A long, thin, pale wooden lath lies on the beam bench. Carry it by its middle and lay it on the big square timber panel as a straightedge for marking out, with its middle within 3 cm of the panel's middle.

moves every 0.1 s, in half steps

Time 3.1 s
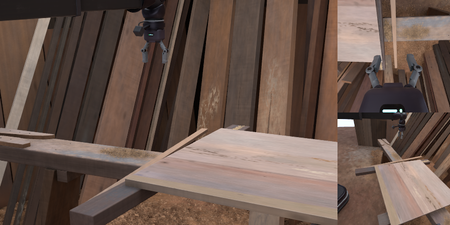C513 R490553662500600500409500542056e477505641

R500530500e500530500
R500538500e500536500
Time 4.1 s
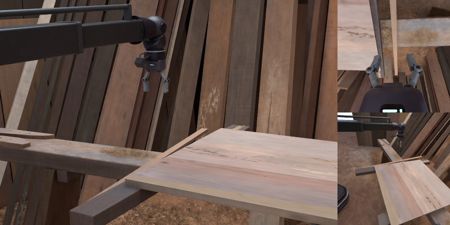C513 R490578662500600500409500542056e477528641

R500556500e498542501
R500556500e498542501
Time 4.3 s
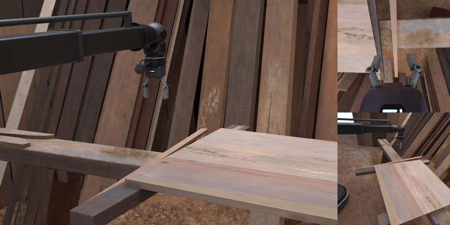C513 R490583662500600500409500542056e477533641

R500556500e500542500
R500556500e500542500
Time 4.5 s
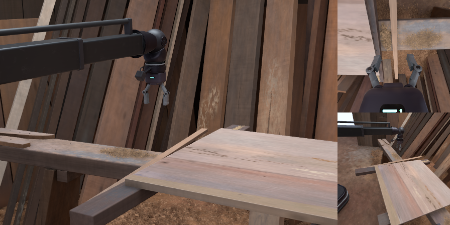C513 R490588662500600500409500542056e477538641

R500556500e500542500
R500556500e500542500
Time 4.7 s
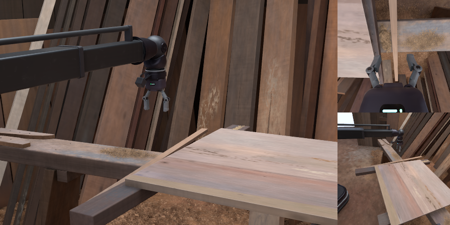C513 R490593662500600500409500542056e477543641

R500556500e500542500
R500556500e500542500
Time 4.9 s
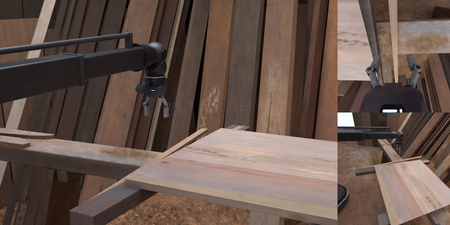C513 R490598662500600500409500542056e477548641

R500556500e500542500
R500556500e500542500
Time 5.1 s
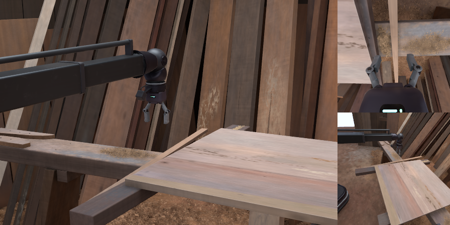C513 R490603662500600500409500542056e477553641

R500556500e500542500
R500556500e500542500
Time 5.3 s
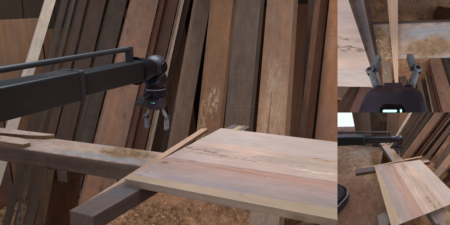C513 R490608662500600500409500542056e477558641

R500554500e500542500
R500556500e500542500
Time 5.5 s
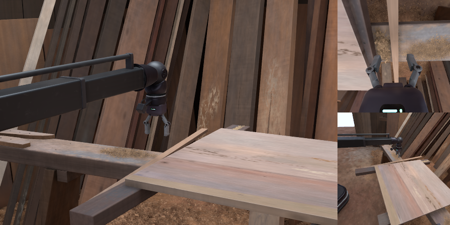C513 R490613662500600500409500542056e477563641

R500556500e500542500
R502552499e500542500
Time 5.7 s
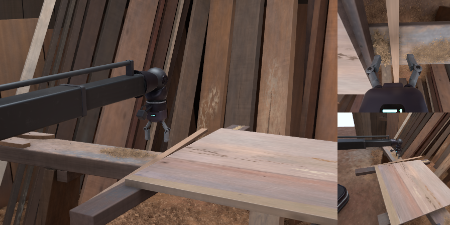C513 R490618662500600500409500542056e477568641

R502546499e500542500
R500536500e498536501
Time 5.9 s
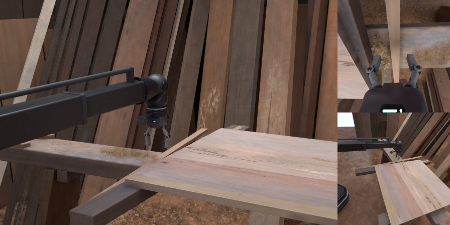C513 R490623662500600500409500542056e477573641

R500522500e498522501
R500510500e498510501
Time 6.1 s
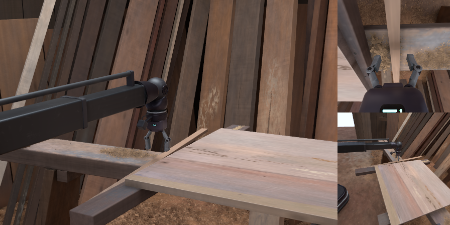C513 R490625662500600500409500542056e477575641

R500502500
hold
hold
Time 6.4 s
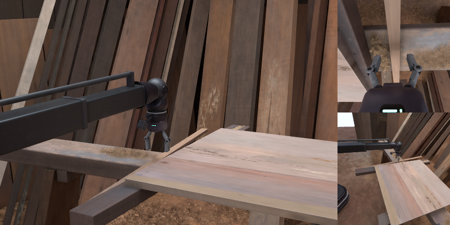C513 R490625662500600500409500542056e477576641

R500502500
R500516500e498516501
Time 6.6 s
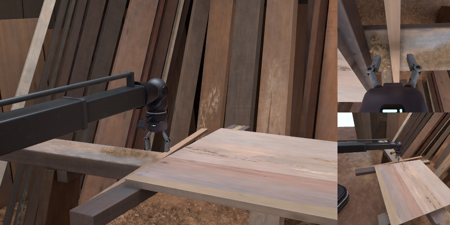C513 R490625662500600500409500542056e477576641

R500530500e498532501
R500538500e500538500
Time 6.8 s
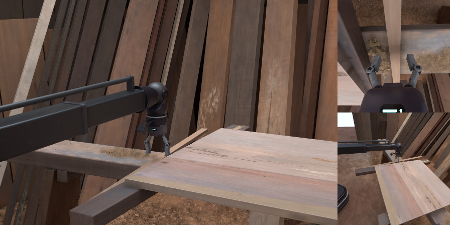C513 R490629662500600500409500542056e477579641

R500534500e500534500
R500520500e500522500
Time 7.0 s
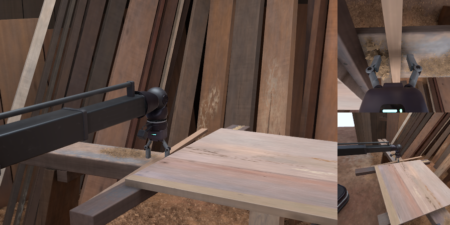C513 R490633662500600500409500542056e477583641

R500506500
hold
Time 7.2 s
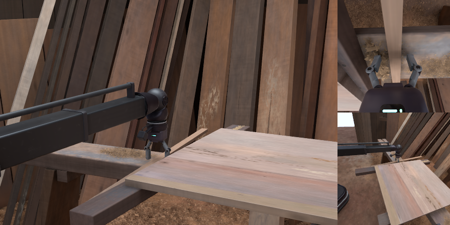C513 R490633662500600500409500542056e477584641

hold
hold
R497500495500500500483
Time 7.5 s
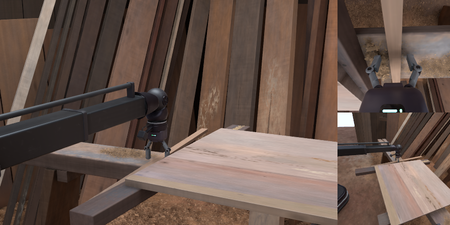C513 R490633662500600500409500542056e477584641

R495500492500500500460
R497500495500500500460
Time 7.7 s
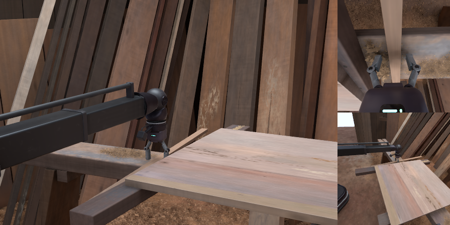C513 R489633661500600500409500542049e476584640

hold
hold
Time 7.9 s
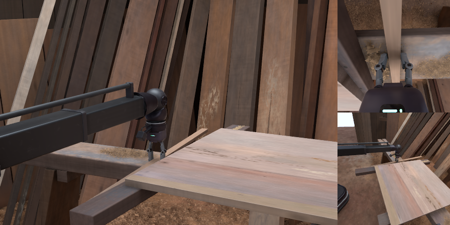C513 R489633661499600500409500542027e476584640

hold
hold
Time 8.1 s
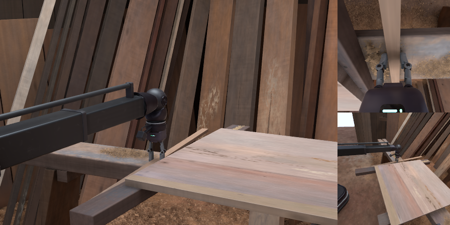C513 R489633661499600500409500542027e476584640

hold
hold
R500496500
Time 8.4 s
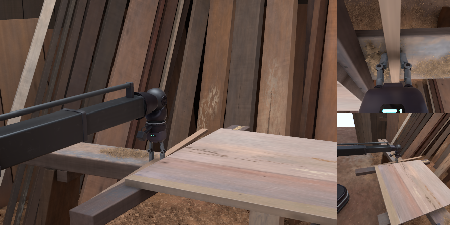C513 R489633661499600500409500542027e476584640

R500484500e497484499
R499466498e497468499
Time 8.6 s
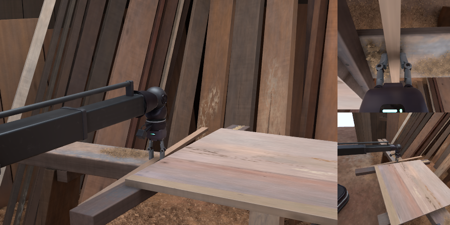C513 R489631661500600500409500542027e476583640

R499452498e497458499
R500444500e498456501
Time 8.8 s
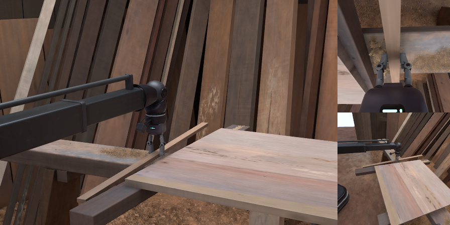C513 R489625661500600500409500542027e476578640

R500442500e498456501
R500442500e498458501
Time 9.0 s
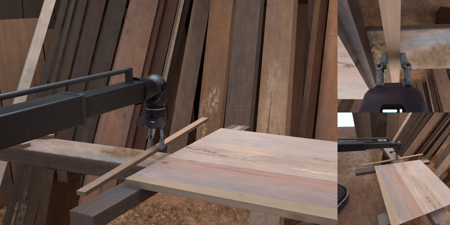C513 R489620661500600500409500542027e476573640

R500444500e498458501
R500450500e498458501
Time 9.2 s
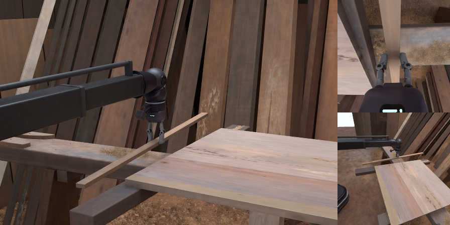C513 R489615661500600500409500542027e476568640

R500466500e498468501
hold
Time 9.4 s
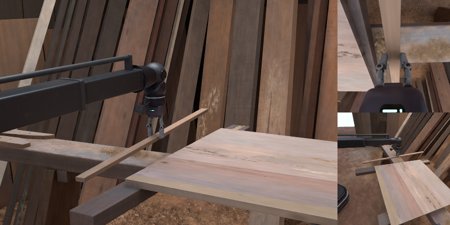C513 R489612661500600500409500542027e476564640

hold
hold
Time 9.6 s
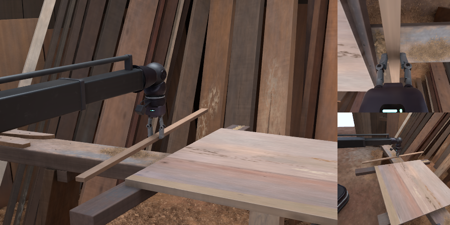C513 R489612661500600500409500542027e476563640

hold
R520498487
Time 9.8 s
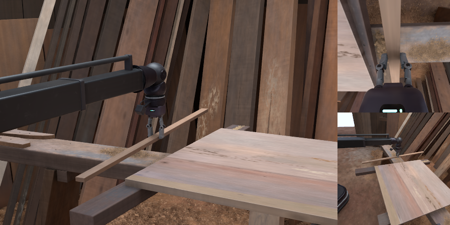C513 R489612660500600500409500542027e476564640

R544498473
R568500458500502500500
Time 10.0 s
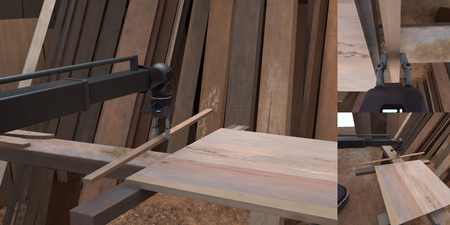C513 R495612657499600500409500542027e481563637

R584500450500504500500
R594500444500504500500
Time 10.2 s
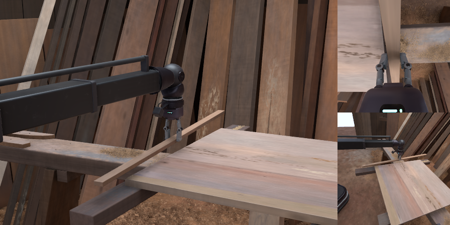C513 R506612651499600500410499544027e489564632

R594498444499504498500
R593498445
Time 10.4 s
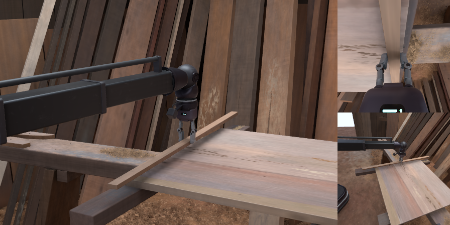C513 R513612646500600499411500545027e498563627

R594500444500502500500
R595500441500504500500
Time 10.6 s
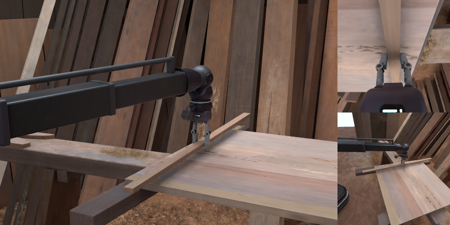C513 R527612638499600500411500546027e508563621

R593500442
R593498445500504500500
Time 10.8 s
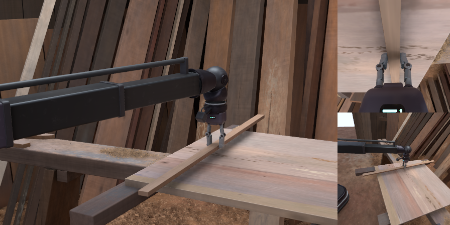C513 R537612632500600499412500547027e518564616

R593498445
R592498443499504498500
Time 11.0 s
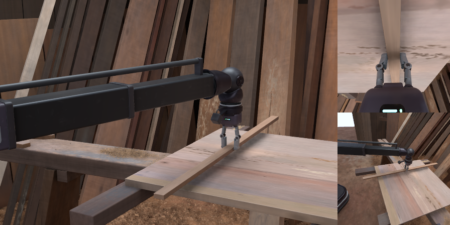C513 R547612625499600500412500548027e527563610

R593498442
R593500445500502500500
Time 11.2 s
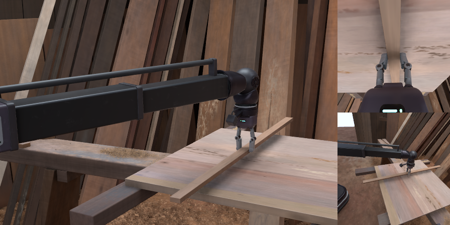C513 R558612619500600499413500549027e537563605

R589500447500504500500
R573500455
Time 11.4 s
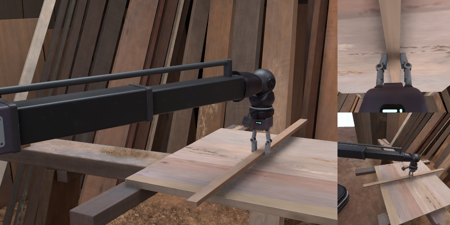C513 R565612615499600499413500550027e547563600

R551500468
R525500484
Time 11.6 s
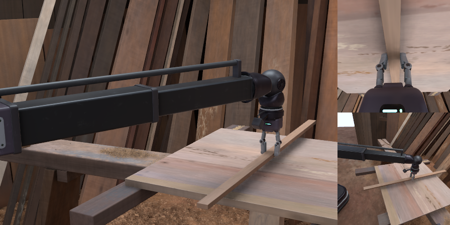C513 R572612610500600499414500550027e552563596

R507498496
R500498500
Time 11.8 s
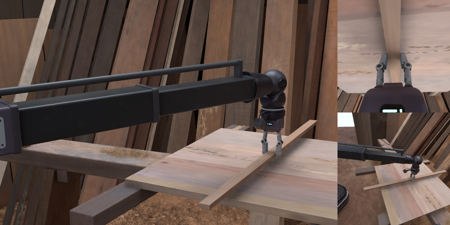C513 R572612610500600499414500550027e553563596

hold
hold
hold
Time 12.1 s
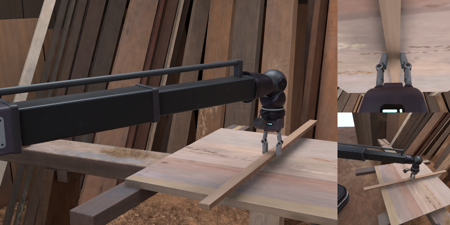C513 R572612610500600499414500550027e553563596

R500502500
R500504500
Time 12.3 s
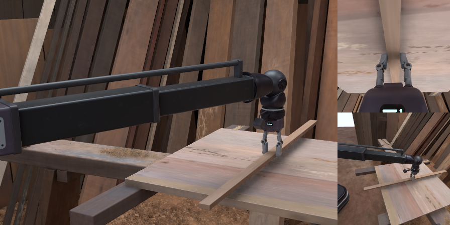C513 R573613610500600499414500550027e553564596

R500504500
R500504500
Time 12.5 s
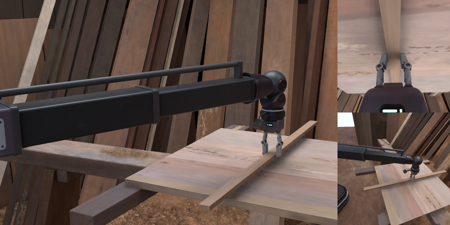C513 R573613610500600499414500550027e553564596

R500506500
R500508500
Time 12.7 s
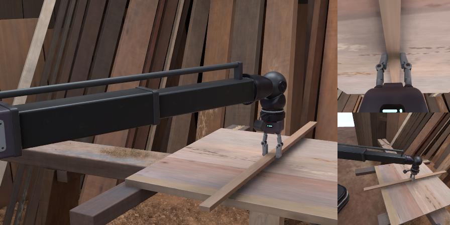C513 R573614610500600499414500550027e553565596

R499508498
R499508498
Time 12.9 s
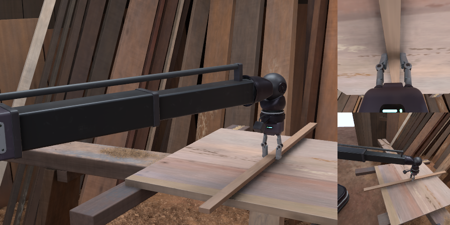C513 R572615610500600499414500550027e553566596

R500508500
R500510500e500510500
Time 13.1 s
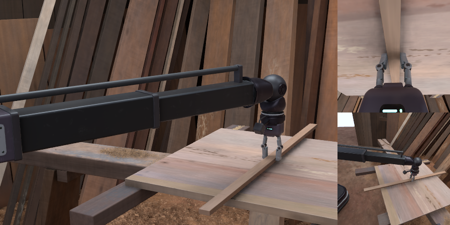C513 R573616610500600499414500550027e553567596

R500510500e500512500
R500508500e500510500
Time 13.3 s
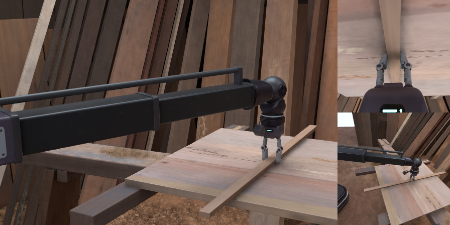C513 R572617610500600499414500550027e553568596

R500508500e500508500
R500508500e499508498
